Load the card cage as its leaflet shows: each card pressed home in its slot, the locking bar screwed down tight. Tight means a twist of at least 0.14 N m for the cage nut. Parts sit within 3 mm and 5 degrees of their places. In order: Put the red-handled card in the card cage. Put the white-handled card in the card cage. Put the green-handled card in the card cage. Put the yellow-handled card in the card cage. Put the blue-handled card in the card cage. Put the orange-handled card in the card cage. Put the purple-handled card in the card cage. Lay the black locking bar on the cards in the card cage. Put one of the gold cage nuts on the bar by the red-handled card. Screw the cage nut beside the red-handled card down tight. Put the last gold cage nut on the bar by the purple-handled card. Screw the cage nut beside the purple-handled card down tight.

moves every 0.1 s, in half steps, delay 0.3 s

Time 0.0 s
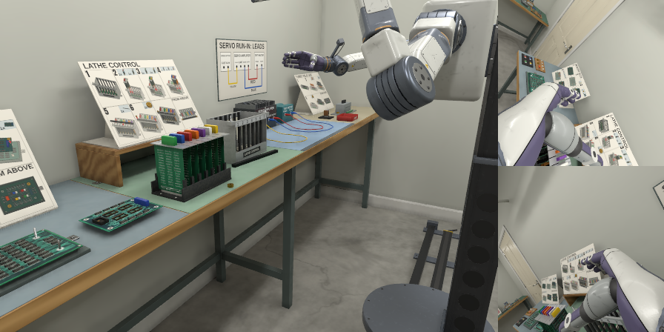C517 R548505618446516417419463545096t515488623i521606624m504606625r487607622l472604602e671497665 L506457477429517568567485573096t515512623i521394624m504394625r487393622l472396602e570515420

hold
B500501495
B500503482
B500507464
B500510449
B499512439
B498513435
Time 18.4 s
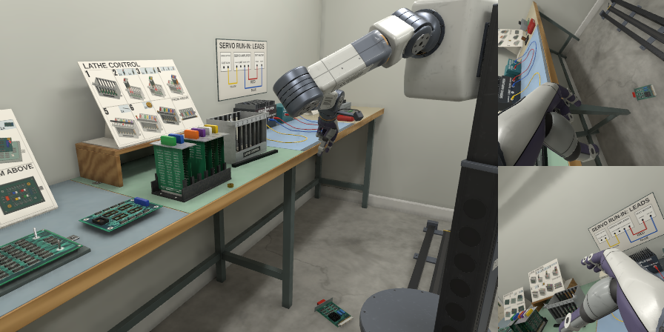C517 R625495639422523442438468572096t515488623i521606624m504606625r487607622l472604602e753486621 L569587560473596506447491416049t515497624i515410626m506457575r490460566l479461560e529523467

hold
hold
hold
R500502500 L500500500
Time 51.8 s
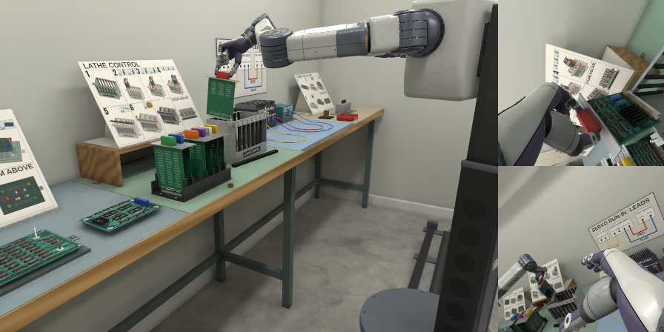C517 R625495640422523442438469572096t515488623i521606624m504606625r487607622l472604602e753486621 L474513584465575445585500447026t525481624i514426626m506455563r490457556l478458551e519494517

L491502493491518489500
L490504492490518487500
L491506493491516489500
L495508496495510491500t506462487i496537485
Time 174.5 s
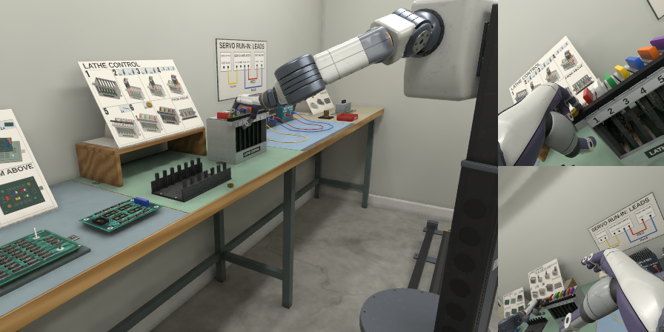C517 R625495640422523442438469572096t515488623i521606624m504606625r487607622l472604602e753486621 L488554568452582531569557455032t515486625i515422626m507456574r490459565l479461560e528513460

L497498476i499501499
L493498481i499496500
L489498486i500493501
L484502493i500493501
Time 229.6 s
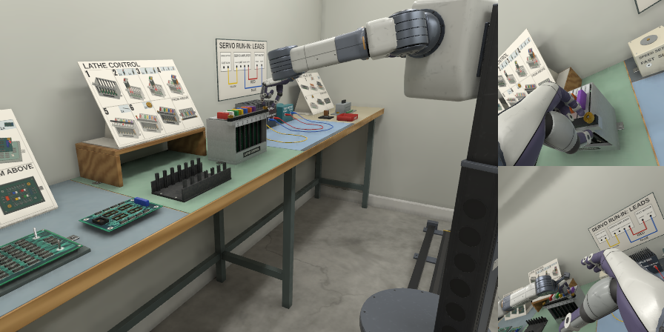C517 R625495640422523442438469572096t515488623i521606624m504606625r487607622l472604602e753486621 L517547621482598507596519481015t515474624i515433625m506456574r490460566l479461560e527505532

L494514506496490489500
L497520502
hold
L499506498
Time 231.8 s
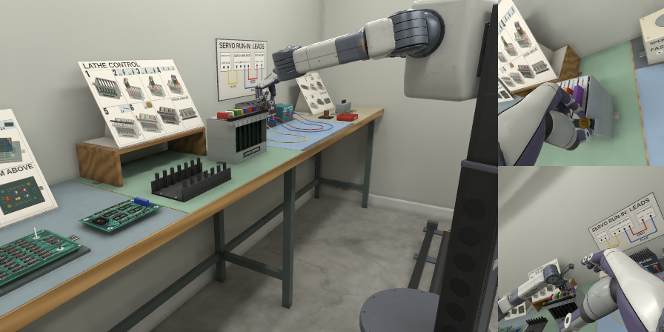C517 R625495640422523442438469572096t515488623i521606624m504606625r487607622l472604602e753486621 L514550623501600500600499496008t515470625i515437626m506456574r490460566l479461560e530505538

L502500499501504502500t502480493i503518493
L502500499501520502500i503517494m500500497r500500497
L499500498500540500500t501484495i503515495m500500497r500500497l501500497
L499500498500552500500t501483495i503517494m500500497e474494453
L499500498500556500500t499485496i502515495m500500497r500500497
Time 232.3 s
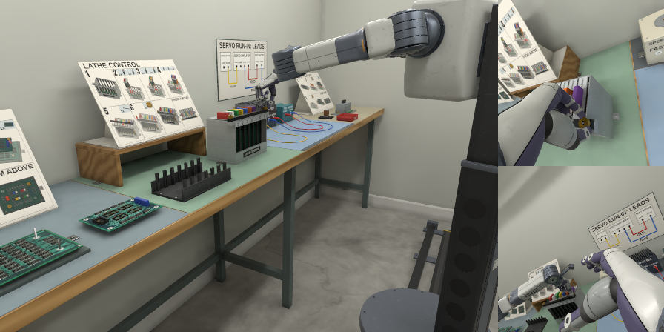C517 R625495640422523442438469572096t515488623i521606624m504606625r487607622l472604602e753486621 L514550623500600501600500494005t516468624i515439625m506456572r490460563l479461557e530505538

L498500501500556500500t499483495i502517494m500500497r499500497l500500498
L498500501500554500500t498482494i503518494m500500497l500500498
L500500500502554499500i503518493m500500497r500499497
L500500500502556499500m500500497r500499498l500499498
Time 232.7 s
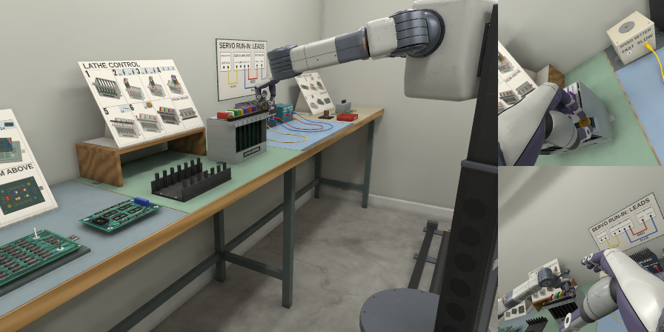C517 R625495639422523442438468572096t515488623i521606624m504606625r487607622l472604602e753486621 L514550623500600500589500455005t518468624i515439625m507456568r490460560l479461554e525505529

L496500498500556500500t496483494
L495500496500552500500e489492469
L495500496500532500500t495483494m500499499r500499499l500499499
L492500495500512500500
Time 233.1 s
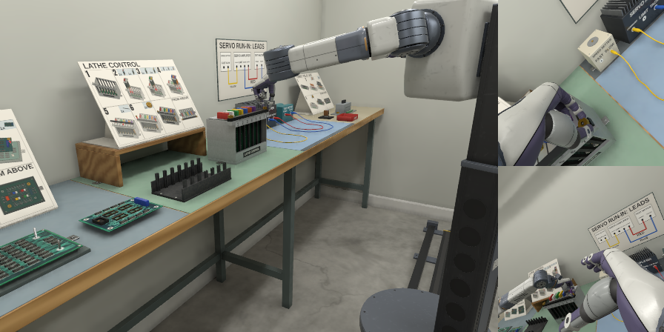C517 R625495640422523442438469572096t515488623i521606624m504606625r487607622l472604602e753486621 L515550623500600500570500428004t519467624i516440625m507456564r490459557l479460552e523505523

hold
Lt494485494r499498499l500499500
hold
Lt496492497i501508497r500499500
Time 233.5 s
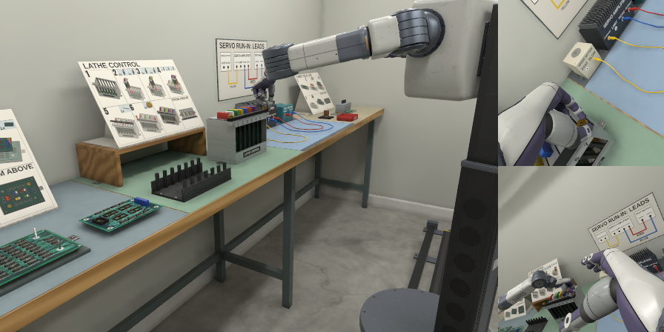C517 R625495640422523442438468572096t515488623i521606624m504606625r487607622l472604602e753486621 L515550624500600500554500416002t519465624i516441625m507455563r490458556l478459551e521504519

Lt500500501i500501500r501501500l500501500
Lt500502500i500498500
Lt500504500i500496500r500501500
Lt499504500i500496500
Lt498503500
hold
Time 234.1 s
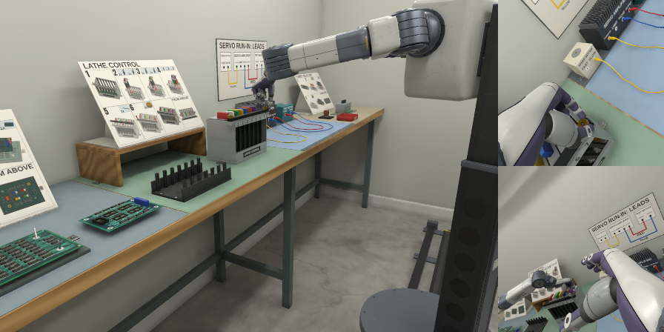C517 R625495640422523442438469572096t515488623i521606624m504606625r487607622l472604602e753486621 L515550623500600501554500416006t521468624i516439625m507455563r491458556l478459551e521504519

Lt498502500m500500502r500501502l501500501
Lt497502500i499498500m500501506l501501503
Lt497502500m500501504r500501506l501502506
Lt497501500m500501506r500501504
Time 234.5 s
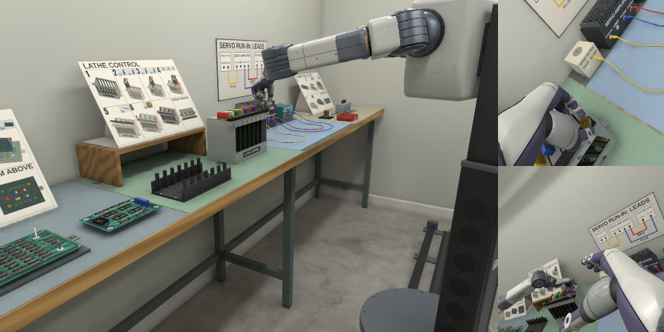C517 R624495639422523442438469572096t515488623i521606624m504606625r487607622l472604602e753486621 L514550623500600500554500416011t519471624i516436625m507455563r490458556l478459551e521504519

Lt498501500i500499500m500500505
Lm499500505r500500502l500500503
Ll500500502
Lm500500502r500500502
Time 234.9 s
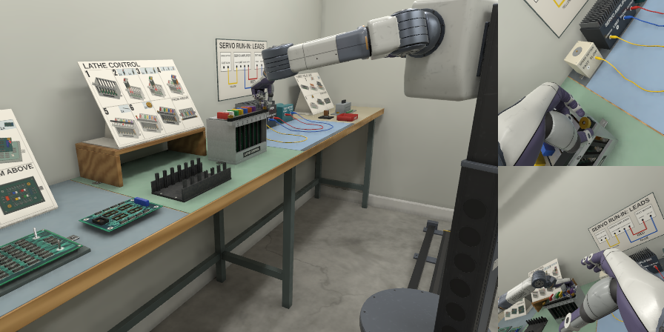C517 R625495640422523442438469572096t515488623i521606624m504606625r487607622l472604602e753486621 L514550623500600500554500416013t516473624i515433625m507457569r491460562l479461557e521504519

Lr500500502l500500501
L500498500
L500496500r500500502
L502494499500482500500
L502496499500448500500
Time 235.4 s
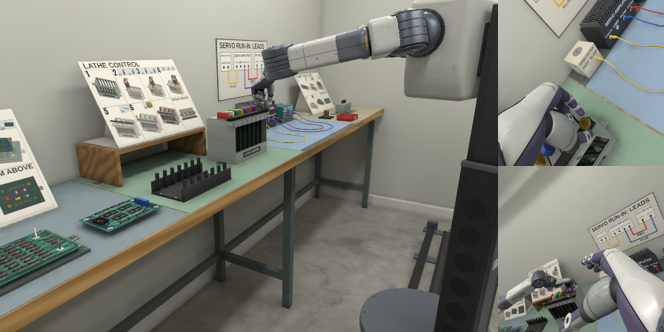C517 R625495640422523442438469572096t515488623i521606624m504606625r487607622l472604602e753486621 L514550623500600500554500416014t515474624i515433625m506457573r491460564l478461559e521504519

L501498502500420500500
L501498502500408500500e525502565
L501500502500406500500
L498500501498408501500
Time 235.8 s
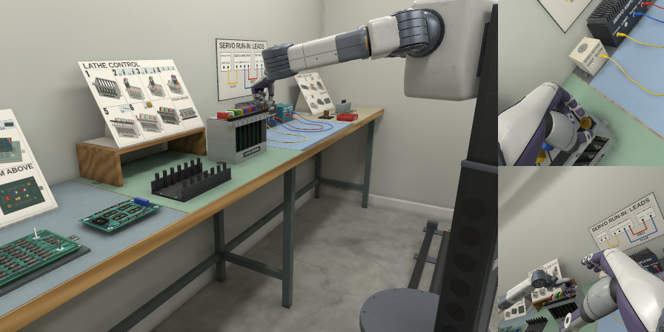C517 R624495639422523442438468572096t515488623i521606624m504606625r487607622l472604602e753486621 L514549623501600500572500430014t515474624i515433625m507457574r491460566l478461559e523504524

L500502500498426501500
L500504500498460501500
hold
L499502498
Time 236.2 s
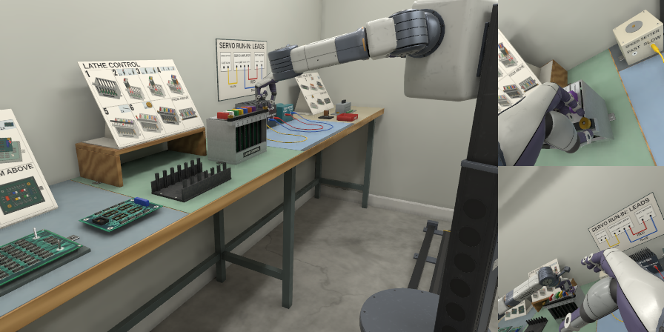C517 R625495640422523442438469572096t515488623i521606624m504606625r487607622l472604602e753486621 L514549623501600501598500479014t515474624i515433625m507457574r491460566l478461559e528505534

L499502498500500500500e498492501
hold
hold
Lt500495500i500504500
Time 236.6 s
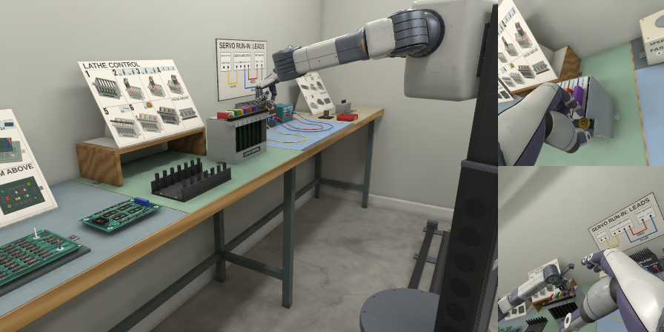C517 R625495640422523442438469572096t515488623i521606624m504606625r487607622l472604602e753486621 L514549623500600500600500496014t515474624i515433625m507457574r491460566l478461559e530505539

hold
L499500498498500501500t500495500i500504500
Lt499496500i500504500
Lt499501500i500504500
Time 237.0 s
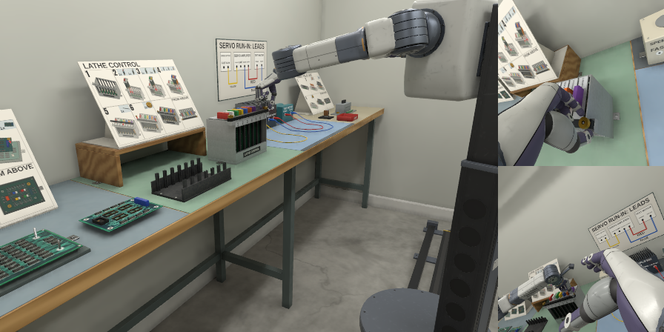C517 R625495640422523442438469572096t515488623i521606624m504606625r487607622l472604602e753486621 L514550623500600500600500496011t515471624i515434625m507457574r491460566l478461559e530504539

L500500500t500499500i500501500
Lt501486496i502512496m500500499r499500499l501499499
L500500500500504500500t503472489i505523490m500500497r500500497l501499498
L500500500500516500500t504464483i506532484l501500497
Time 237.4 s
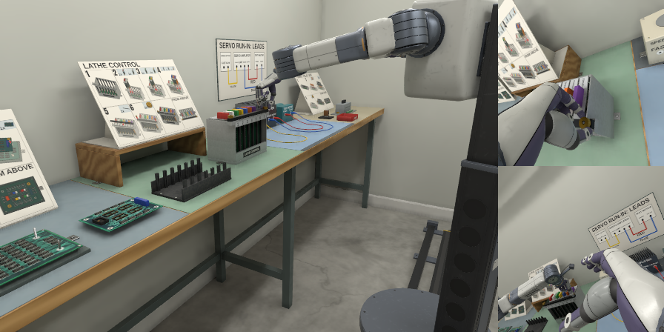C517 R625495640422523442438469572096t515488623i521606624m504606625r487607622l472604602e753486621 L514550623500600500600500496009t515470625i515437626m507456574r491460566l478461559e530504539

L499500498500530500500m500500497r500500497l501500497
L496500493500540500500t503468485m500500497r500500497
L494498490500540500500t503470486m500500497r500500497l500500498
L495498487500526500500m500500497r500500497l500500498
Lm500500497r500500497l500500498
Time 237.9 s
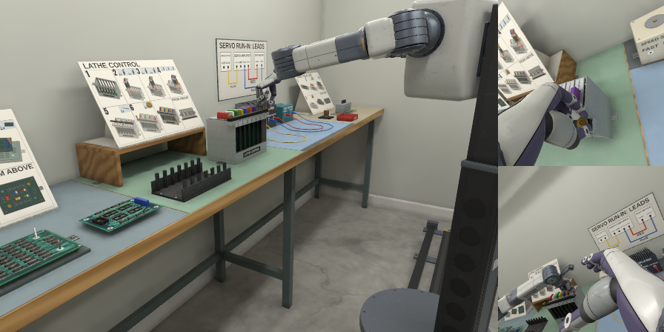C517 R625495640422522442438469572096t515488623i521606624m504606625r487607622l472604602e753486621 L515550624500600500599500486000t516464623i519442624m507456571r490460563l479461556e529505537

hold
Lm500500497r500499498l500499498
hold
Lt500485494i502516494m500500499
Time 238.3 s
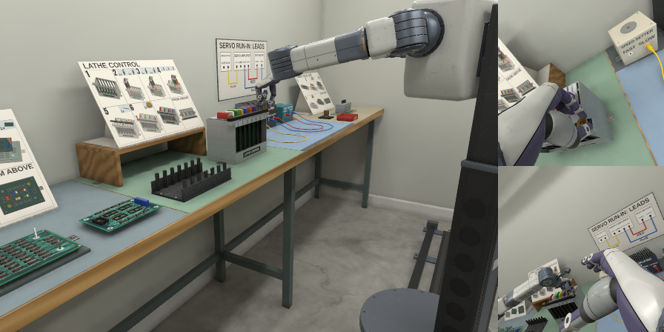C517 R625495640422523442438469572096t515488623i521606624m504606625r487607622l472604602e753486621 L515550624500600500594500467000t519464623i517441624m507456567r491460559l479461554e526505532

Lt500501500i500501500m500500502r500501501l500501501
Lt500502500i500498500m500500502
Lt499503500i499497500
Lt497506500i499495500m500500502r500500502l500500502
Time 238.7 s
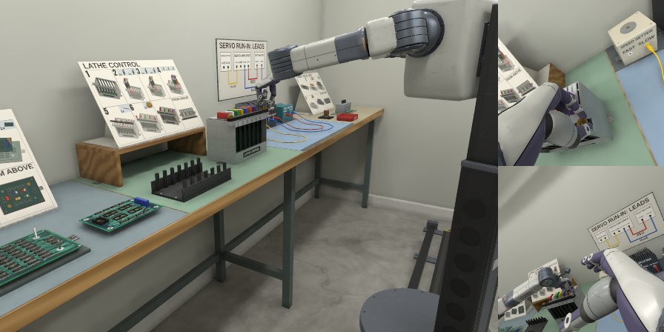C517 R625495640422522442438469572096t515488623i521606624m504606625r487607622l472604602e753486621 L515550624500600500594500467000t519464623i517441624m507456564r491459557l479460552e526505532

Lt494507500i498494500m500500505r500500503l500500503
Lt493507500m500500506l501501503
Lt497503500i499499500m500500505r500500502l501501503
Lt499500500i499501500r500500502
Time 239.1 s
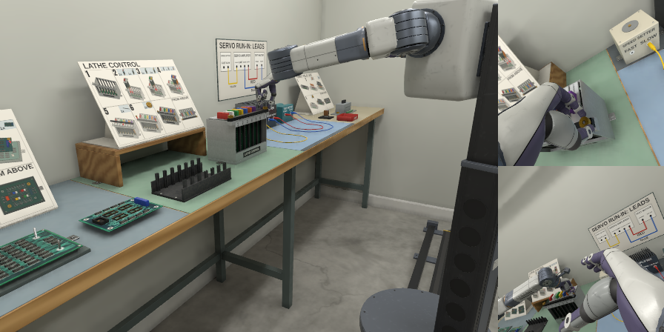C517 R625495640422523442438469572096t515488623i521606624m504606625r487607622l472604602e753486621 L514550622500600500595500467008t520469624i517436625m507456566r491461559l478461553e526505531

Lm499500502l500500502
Lr499500502
hold
Lm500500501r500500502l500500501
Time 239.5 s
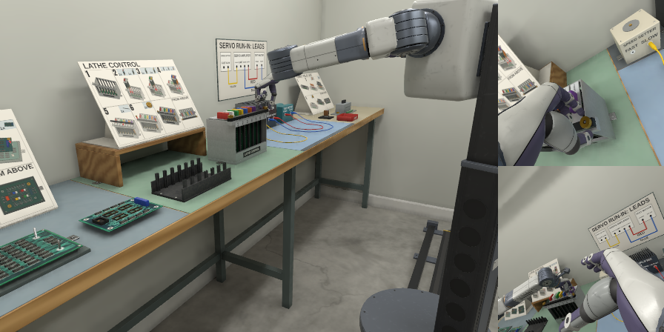C517 R625495640422523442438469572096t515488623i521606624m504606625r487607622l472604602e753486621 L514550622500600500595500467015t515474624i515433625m507457573r491461563l479462557e526505531

hold
L501498502l500499501
L502496503r500499501
L500494504500482500500
L499496503500452500500
L501500502500444500500
L503506501500466500500
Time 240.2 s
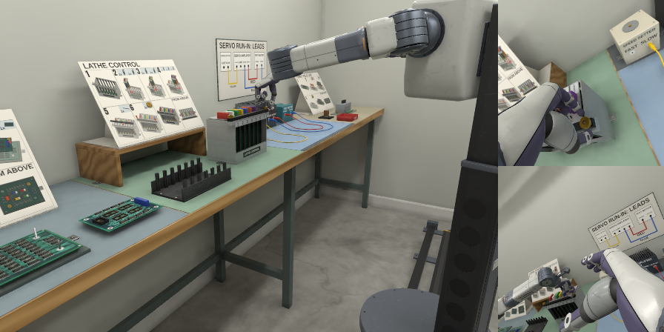C517 R625495640422523442438469572096t515488623i521606624m504606625r487607622l472604602e753486621 L514549623500600500595500467014t515474624i515433625m506457574r491460565l479461559e526505531

hold
hold
hold
hold
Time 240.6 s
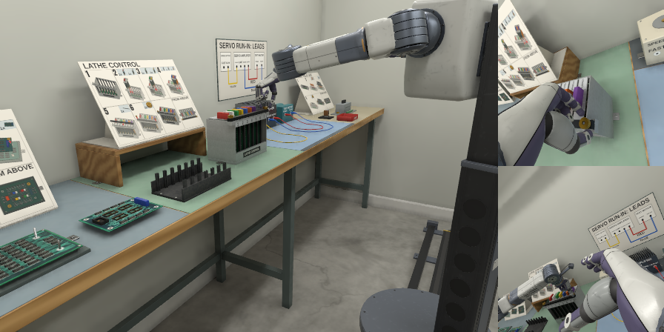C517 R625495640422523442438469572096t515488623i521606624m504606625r487607622l472604602e753486621 L515549623500600500600500495014t515474624i515433625m506457574r490460566l479461560e530505539

hold
L500502500498498501500t500496500i500504500
hold
L499502498i500504500
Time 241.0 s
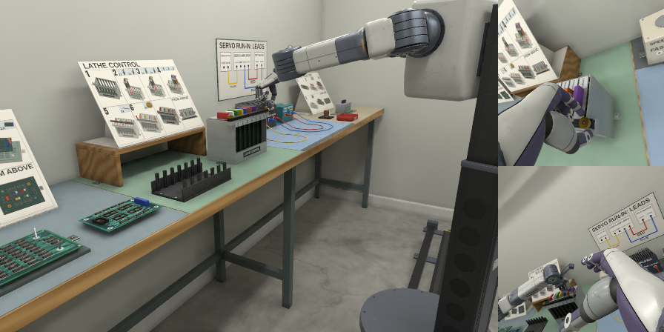C517 R625495639422523442438469572096t515488623i521606624m504606625r487607622l472604602e753486621 L515549623500600500600500496014t515474624i515433625m506457574r490460566l479461560e530505539

Lt500497500i500505500
hold
Lt500501500i500501500
Lt501489497i502512496m500500499r500500499l500500499
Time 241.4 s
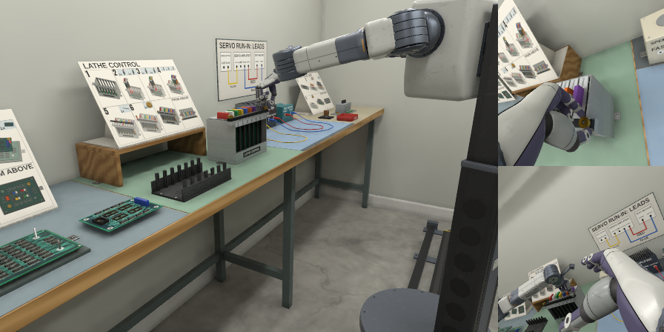C517 R625495640422523442438469572096t515488623i521606624m504606625r487607622l472604602e753486621 L514550623500600500600500497008t515470624i515437626m506457574r490460566l479461560e531505539

L500502500500502500500t502478492i504523491m500500497r500500497l500500497e496492498
L500502500500512500500t504470487i506530485l501500497
L499500498500522500500m500500497r500500497
L501500497500518500500t503470487i506529486m500500497r500500497l501499498
Lt501474490i505526489m500500497l500500498
Lt500472488i505527487m500500497r499500497l500500498
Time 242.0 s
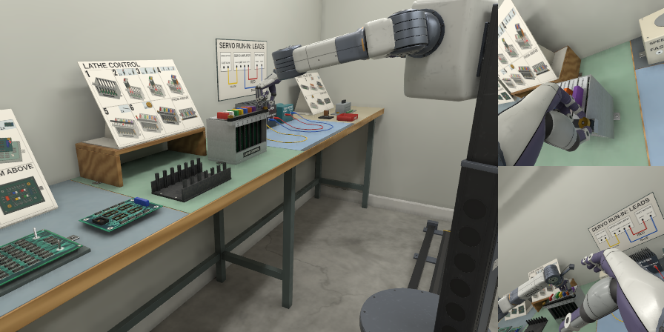C517 R625495640422523442438469572096t515488623i521606624m504606625r487607622l472604602e753486621 L514550623499600500600501492005t516468623i516440625m506457572r491460563l479461557e529504537

Lt501471487i506529486m500500497r499500497l500500498
Lt500471487m500500497l500499498
L499500498499508498500t500474490i505526488m500500497r500499497l500499498
L498500497499520498500t500471488i506529486m500500497l500499498
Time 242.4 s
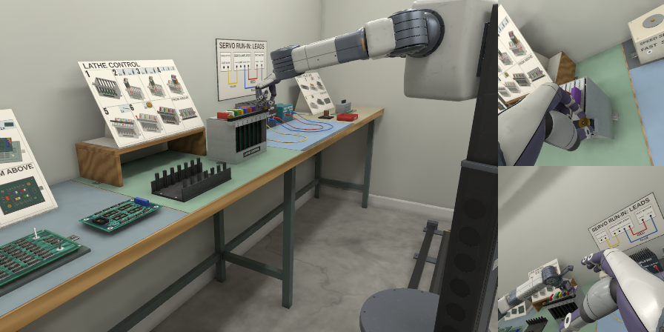C517 R625495640422523442438469572096t515488623i521606624m504606625r487607622l472604602e753486621 L514550623499600500599501486005t517468624i516440625m506456569r490460560l479460555e529504536

L498500497500522500500
Lt499471487m500499498r500499499l500499499
Lr500498499
L499500498
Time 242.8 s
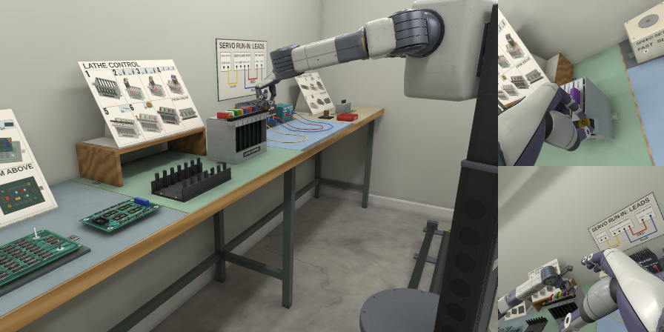C517 R625495640422523442438469572096t515488623i521606624m504606625r487607622l472604602e753486621 L514550623500600499598500478005t518468624i516440625m506456564r490459557l478459552e527504534

hold
L499500498500502500500
L499500498500512500500
L499500498500522500500
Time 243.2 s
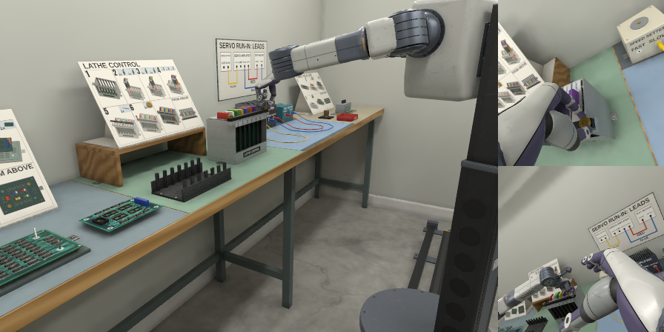C517 R625495640422523442438469572096t515488623i521606624m504606625r487607622l472604602e753486621 L514550622499600500597500475005t517468624i516440625m506455563r490458556l478458551e527505533

L499500498500518500500
hold
hold
L498500501502514499500
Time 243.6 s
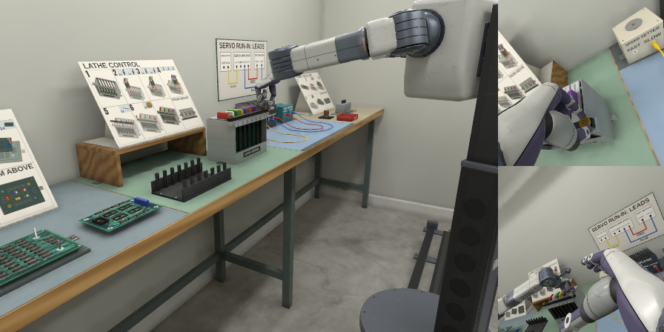C517 R625495640422523442438469572096t515488623i521606624m504606625r487607622l472604602e753486621 L514550622499600499594501466005t518468624i516440625m506455563r490457556l478458551e526505531

L498500501502524499500
L499500498500520500500t498471487i506530485
hold
Lt495471487
